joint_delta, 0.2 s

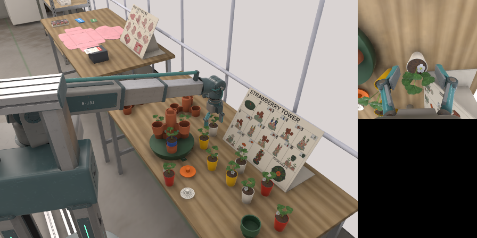R joints 69 77 169 175 0 -77 -88, 335 -729 776, 0 0 -100, 34 -94 0, 78. Torso joints 694. Base. Camera -874 -339 1729, 79 -14 -59, -18 -98 -2

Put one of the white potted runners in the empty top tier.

R499492501501497508501468 B500500500
